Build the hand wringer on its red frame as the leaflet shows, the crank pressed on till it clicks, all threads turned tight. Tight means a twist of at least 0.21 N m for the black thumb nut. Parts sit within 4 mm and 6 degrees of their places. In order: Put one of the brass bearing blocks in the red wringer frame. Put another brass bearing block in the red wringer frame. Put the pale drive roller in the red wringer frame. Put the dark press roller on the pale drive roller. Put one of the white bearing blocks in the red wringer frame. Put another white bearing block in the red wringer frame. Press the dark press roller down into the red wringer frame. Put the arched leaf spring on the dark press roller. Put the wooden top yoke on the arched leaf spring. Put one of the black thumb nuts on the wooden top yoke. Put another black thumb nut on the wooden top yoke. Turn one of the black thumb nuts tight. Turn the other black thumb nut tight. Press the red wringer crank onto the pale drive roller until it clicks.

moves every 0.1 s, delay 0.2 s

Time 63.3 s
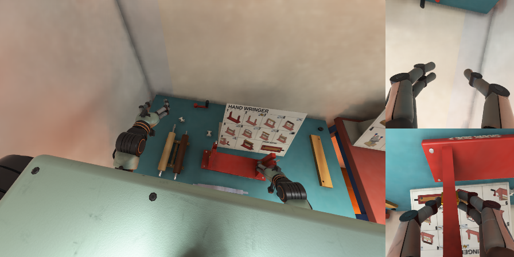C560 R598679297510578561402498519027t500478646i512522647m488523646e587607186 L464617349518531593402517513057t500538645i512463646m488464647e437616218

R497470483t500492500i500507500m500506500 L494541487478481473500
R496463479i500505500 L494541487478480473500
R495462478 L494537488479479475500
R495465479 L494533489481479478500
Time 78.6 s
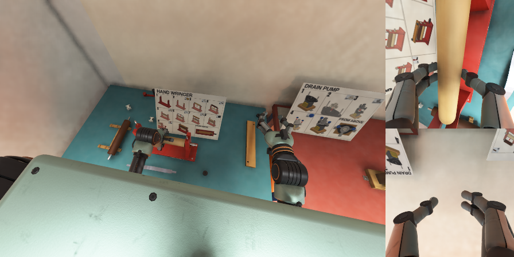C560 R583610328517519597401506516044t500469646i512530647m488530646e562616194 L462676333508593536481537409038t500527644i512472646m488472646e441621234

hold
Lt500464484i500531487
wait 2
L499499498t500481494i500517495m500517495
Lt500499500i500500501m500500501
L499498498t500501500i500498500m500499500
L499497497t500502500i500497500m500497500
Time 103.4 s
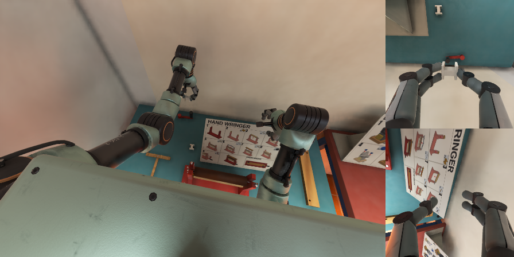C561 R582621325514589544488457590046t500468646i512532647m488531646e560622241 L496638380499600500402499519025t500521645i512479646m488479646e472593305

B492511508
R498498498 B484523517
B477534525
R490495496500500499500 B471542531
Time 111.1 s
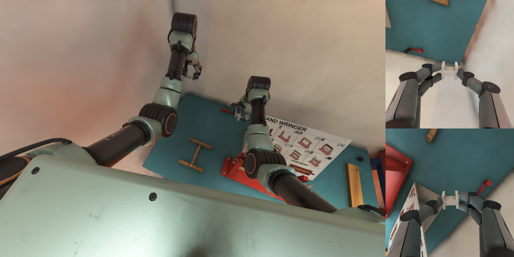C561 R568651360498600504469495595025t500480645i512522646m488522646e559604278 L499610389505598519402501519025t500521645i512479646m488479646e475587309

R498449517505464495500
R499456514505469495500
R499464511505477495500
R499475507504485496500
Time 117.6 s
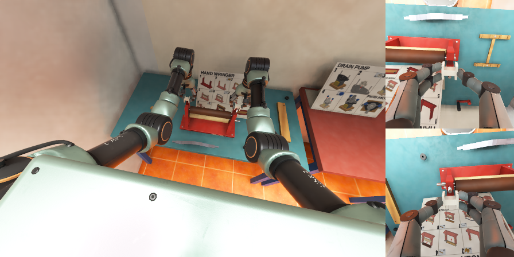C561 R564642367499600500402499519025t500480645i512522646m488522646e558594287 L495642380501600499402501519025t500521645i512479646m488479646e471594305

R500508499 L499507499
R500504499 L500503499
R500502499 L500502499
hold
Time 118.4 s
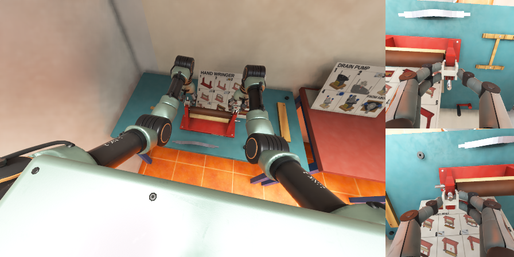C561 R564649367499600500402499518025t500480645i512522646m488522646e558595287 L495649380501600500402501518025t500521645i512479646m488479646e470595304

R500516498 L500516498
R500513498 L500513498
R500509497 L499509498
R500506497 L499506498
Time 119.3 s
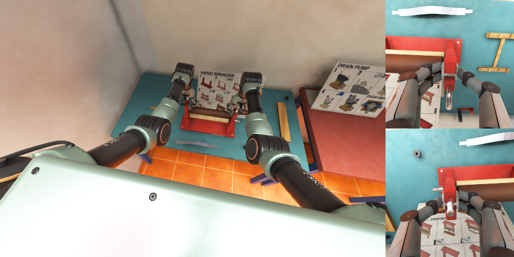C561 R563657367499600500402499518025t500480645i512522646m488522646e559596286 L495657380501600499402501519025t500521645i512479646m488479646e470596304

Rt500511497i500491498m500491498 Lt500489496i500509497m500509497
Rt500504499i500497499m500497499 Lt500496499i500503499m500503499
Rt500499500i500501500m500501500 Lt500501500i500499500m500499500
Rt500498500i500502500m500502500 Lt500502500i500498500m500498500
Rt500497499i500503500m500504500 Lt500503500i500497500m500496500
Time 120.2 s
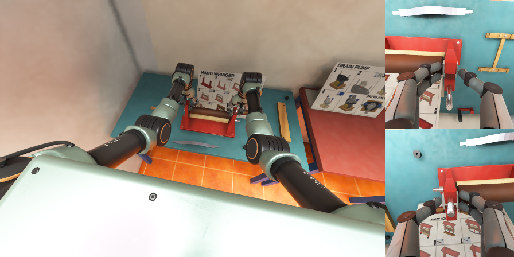C561 R564657367499600500402499518033t500475645i512526646m488525645e559596287 L495657380501600499402501519033t500526646i512475646m488475646e470596304

Ri500501500m500508502 Li500497500m500495500
Ri500498500m500507502 Lm500497500
Li500500501
Li500501500m500499501
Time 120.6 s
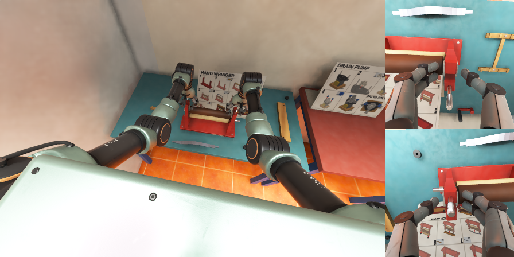C561 R564657367499600500402499518044t500470646i512531646m488532646e559596287 L495657380501600499402501519043t500530646i512471646m488469646e470596304

Rm500504501
Rm500503501 Lm500502500
Lm500502500
R499499498m500502501 L499498499t500499500i500501500m500504500
R499489498 L499489499t500496499i500503499
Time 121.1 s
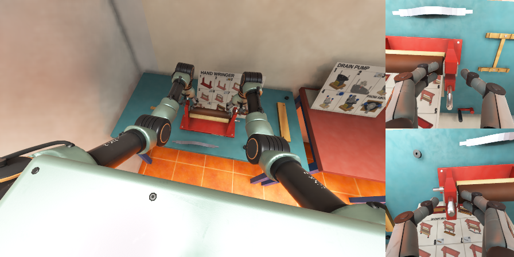C561 R564657367499600501402499518044t500470646i512529646m488533647e559596287 L495657380501600499402501519043t500530646i512471646m488468647e470596304

R499476498 L499477499t500490498i500507499m500506499
R500463499m500497500 L500466498t500501500i500500501m500501500
R500457499502501500500m500495499 L498460497500499500500t500503501i500498501
R504461503509501501500m500495499 L487460495501493500500
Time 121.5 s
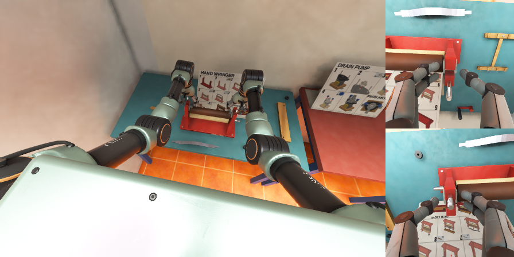C561 R563652366499600500402499518044t500470646i512529646m488535648e558596286 L494652380501600500402501519036t500526645i512474646m488472647e470596304

R510472505516502503500 L473467492501487499500
R515485502522503502500m500498500 L457484488502481498500
R518494497526505500500 L447500486503476497500
R521498489528506498500 L442511483503473497500
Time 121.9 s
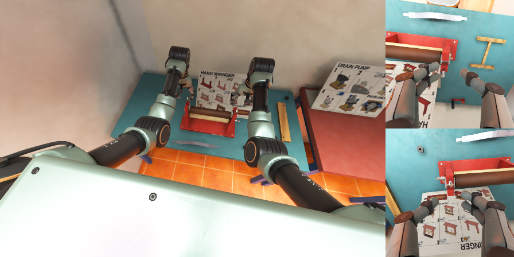C561 R566636369496598517402493520042t500470646i512529646m488530647e558602280 L487636378502600502400502506039t500529646i512472647m488472647e464600301

R521498482528506496500 L444516482503473497500
R522495474528506494500 L446520481502470496500
R521491469527506493500 L449523480501468495500
R520484464527505492500 L451527480498464495500
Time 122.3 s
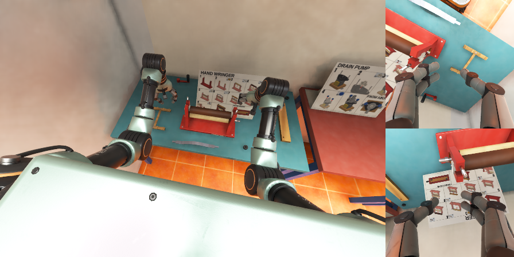C561 R575635366502586551404488524042t500470646i512529646m488529647e559614263 L465640373505600507404506471039t500529646i512472647m488472647e449609294

R516478460526503490500 L454530482495461496500
R512472455526501488500 L454532482492460498500
R508468454525499487500 L455531480491462500500
R501469456521497487500 L459525479493469503500
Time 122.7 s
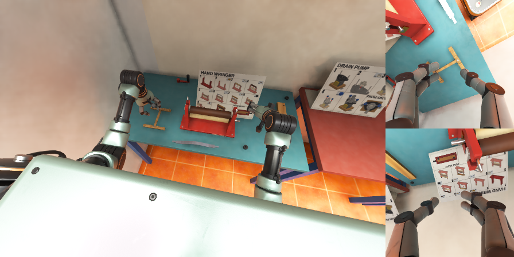C560 R583628352515559580404489525042t500470646i512529646m488529647e559623233 L444652365507599508433511427039t500529646i512472647m488472647e427613284

R497472459518496487500 L464520479494476505500
R495479468513496490500 L473513482495484506500
R495488478508496493500 L482507486497491505500
R497494489 L491503492498496503500
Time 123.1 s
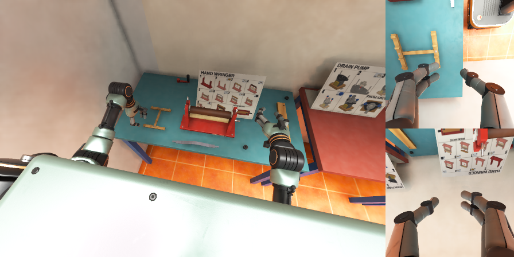C560 R584612332519525595402502519042t500470646i512529646m488529647e560618200 L425664356501600498476498403039t500529646i512472647m488472647e414611278

R500499497 L498500497
hold
hold
hold
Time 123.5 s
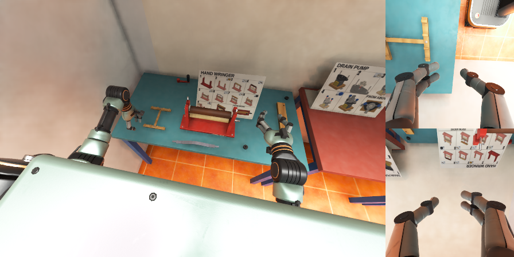C560 R582610329517519597402505517042t500470646i512529646m488529647e561617196 L421666353498600495482495402039t500529646i512472647m488472647e413611277

hold
hold
R501500498
hold
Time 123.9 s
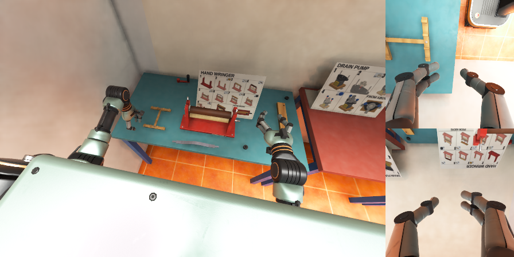C560 R582610328517519597402505517042t500470646i512529646m488529647e561616195 L421666353498600495482495402039t500529646i512472647m488472647e412611277

hold
hold
hold
B500495500
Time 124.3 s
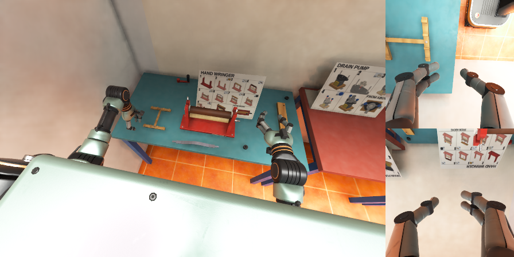C560 R582610328517519597402505517042t500470646i512529646m488529647e561616195 L421666353498600495482495402039t500529646i512472647m488472647e412611277

B500485500
B500474501
R506501498500500500500 B500464501
B501455500
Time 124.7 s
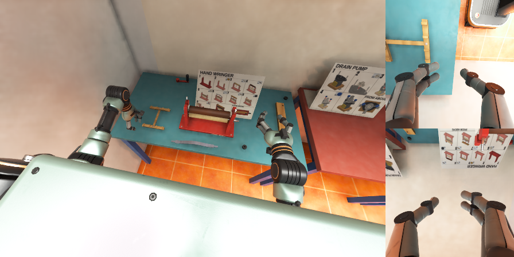C561 R583610328518519597402506517042t500470646i512529646m488529647e562616195 L422666353498600495482495402039t500529646i512472647m488472647e414611277

B501448500
B501441501
R501499499 B501437502
B501434501
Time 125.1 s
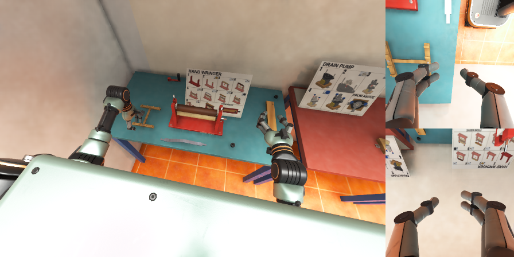C560 R583611328517520596402506517042t500470646i512529646m488529647e559616195 L421666353498600495482495402039t500529646i512472647m488472647e410611277

B500434501
L500499499 B500433501
B501437501
B501440501
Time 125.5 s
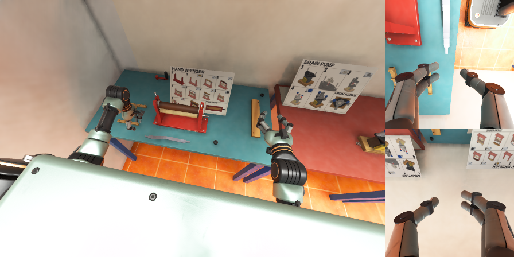C560 R583610328517520597402506517042t500470646i512529646m488529647e558616195 L421666353498600495482495402039t500529646i512472647m488472647e409611277

B501445501
B501451501
B500460501
B500470500
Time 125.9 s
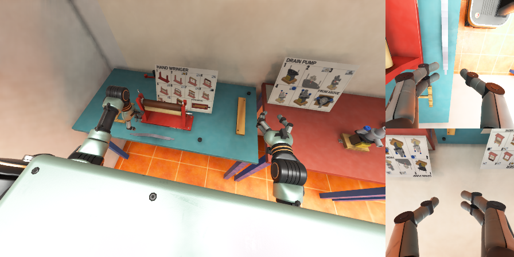C560 R582611328517520597402506517042t500470646i512529646m488529647e558616196 L420665353497600495482495402039t500529646i512472647m488472647e409611277

B500480500
B500490500
hold
hold
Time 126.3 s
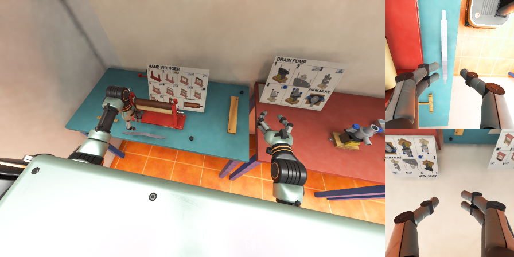C560 R582611328517519597402505516042t500470646i512529646m488529647e559616196 L420665353497600496482495402039t500529646i512472647m488472647e410611277

hold
hold
hold
hold
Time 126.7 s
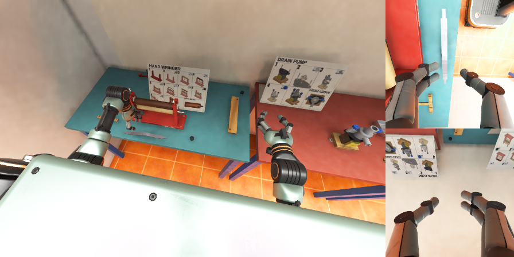C560 R583610328517520597402506517042t500470646i512529646m488529647e562616195 L421666353498600495482495402039t500529646i512472647m488472647e413611277

hold
hold
L498515502500499499500
L498531504501498499500
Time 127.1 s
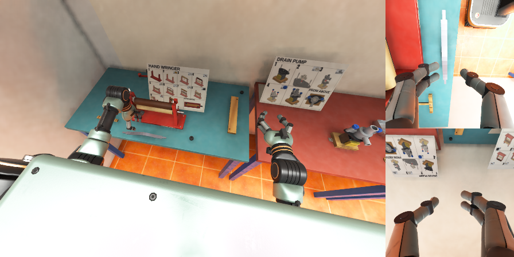C560 R582610328517520597402506517042t500470646i512529646m488529647e561616195 L421665353498600495482495402039t500529646i512472647m488472647e412611277

L498542505502498499500
L497546506502498499500
L497541505503498499500
L498531504504499500500
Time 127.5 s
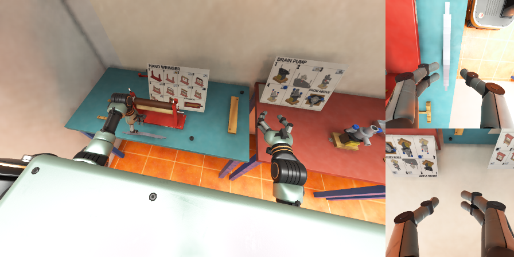C560 R583610328517520597402506517042t500470646i512529646m488529647e561616195 L420683356500600497485497401040t500529646i512472647m488472647e418612279

L500517501
L500504500
hold
hold
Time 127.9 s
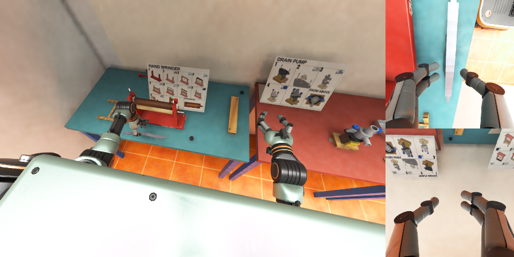C560 R583610328517520597402506517042t500470646i512529646m488529647e561616195 L419692357500600500486500401040t500529646i512472647m488472647e420613280

hold
L501507498
L501515497
L501516498
L501514499
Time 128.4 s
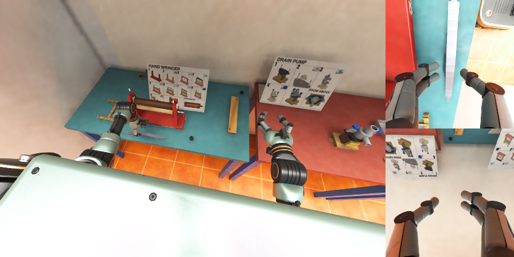C560 R583610328517520597402506517042t500470646i512529646m488529647e561616195 L419693357500600500486500401040t500529646i512472647m488472647e421613281

L500512499
L500508499
L500504499
hold
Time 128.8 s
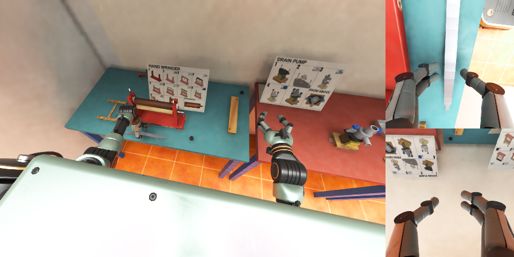C560 R583610328517520597402506517042t500470646i512529646m488529647e561616195 L419701357500600500486500401040t500529646i512472647m488472647e423612283

hold
hold
Lt500495500i500505500m500505500
L500500499
Lt500495500i500505500m500505500
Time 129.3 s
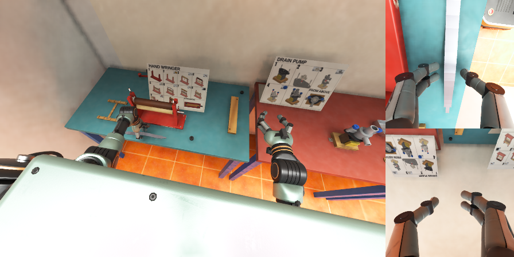C560 R583610328517520597402506517042t500470646i512529646m488529647e561616195 L419701357500600500486500401039t500529646i512472647m488472647e424612283

Lt500494500i500505500m500505500
Lt500495500i500505500m500505500
Lt500495500i500505500m500505500
Lt500495500i500505500m500505500
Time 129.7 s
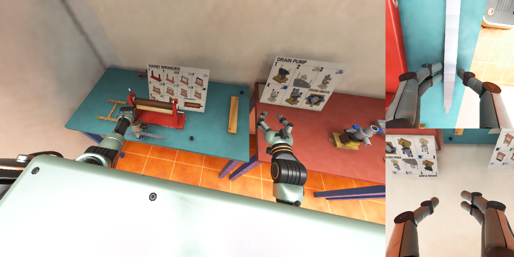C560 R583610328517520597402506517042t500470646i512529646m488529647e561616195 L419702357500600500486500401026t500522646i512478647m488479647e424612283

Lt500495500i500505500m500505500
Lt500500499i500502500m500501500
L500498499t500494497i500504498m500504498
L500492499t500489496i500507497m500507497
L500484499t500485494i500510496m500510496
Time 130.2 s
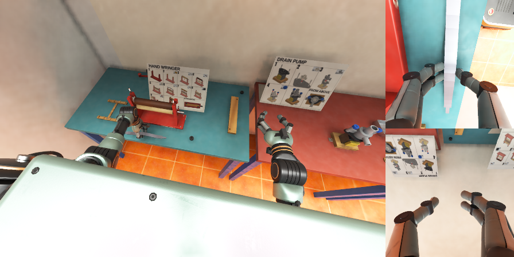C560 R583610328517520597402506517042t500470646i512529646m488529647e561616195 L419701357500600500486500401020t500519646i512482647m488482647e424612283

L501474500
L501466502t500487495
L505456508498499498500i500510496m500510496
L510448514497499497500
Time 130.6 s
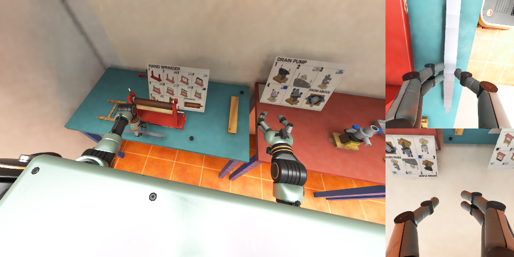C560 R583610328517520597402506517042t500470646i512529646m488529647e561616195 L419694357500600500486500401017t500517645i512483647m488483646e422613281

L511444518498501498500
L511443518499502498500
L510443518500503499500
L510443518500503500500
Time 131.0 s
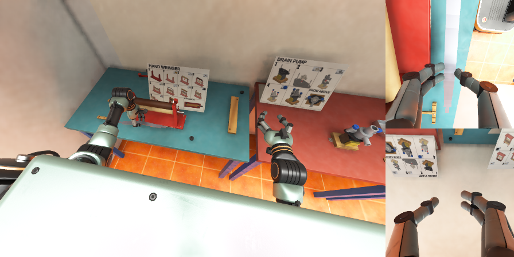C560 R583610328517520597402506517042t500470646i512529646m488529647e561616195 L423672363503600497485498401017t500517645i512483646m488483646e419610284

L510446520500503500500
L510447525501503500500
L512450530
L516457532501501501500
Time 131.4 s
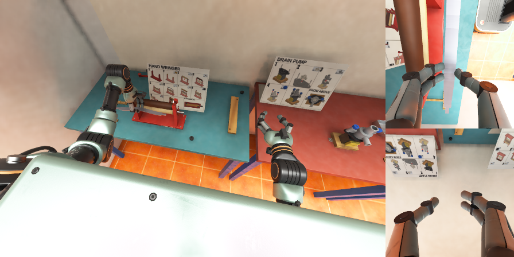C560 R583610328517519597402506517042t500470646i512529646m488529647e561616195 L427649372503600498481499402017t500517645i512483646m488483646e420605293

L522467532
L527478529501500502500
L525490520
L520498511501499502500
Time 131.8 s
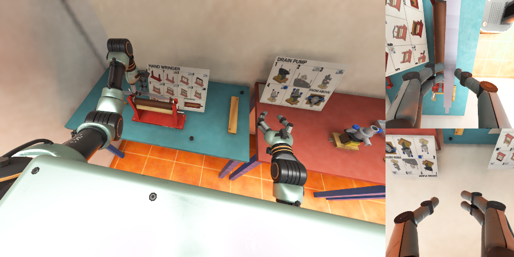C561 R583610328518520596402506517042t500470646i512529646m488529647e561616194 L435633386502600499480499402017t500517645i512483646m488483646e429595308

L511501503
L503499500
hold
hold
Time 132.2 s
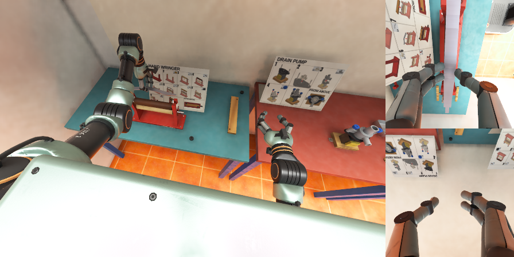C561 R582610328517520596402506517042t500470646i512529646m488529647e560616194 L441632391500600499481499402017t500517645i512483646m488483646e437590313

hold
hold
L501506497501500500500
L502512496502500500500
L501512497
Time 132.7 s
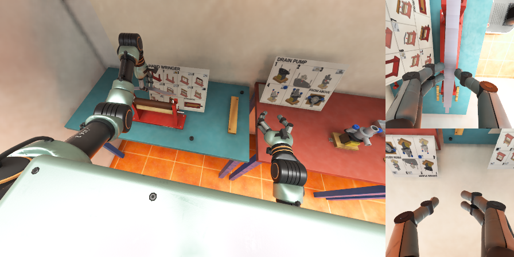C561 R582610328517520597402506517042t500470646i512529646m488529647e561616194 L442632391500600500481500402017t500517645i512483646m488483646e438590313

L500509498
L500506499
L501504499
L501502499
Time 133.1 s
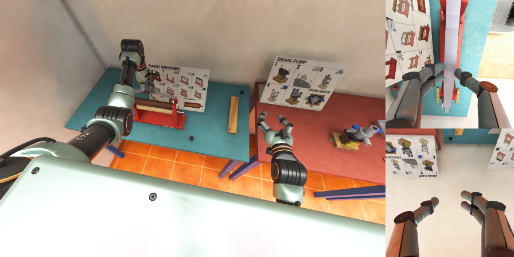C560 R582610328517520597402506517042t500470646i512529646m488529647e561616194 L442638391500600501481501402017t500517645i512483646m488483646e438593312

L500499498
hold
hold
L500508498
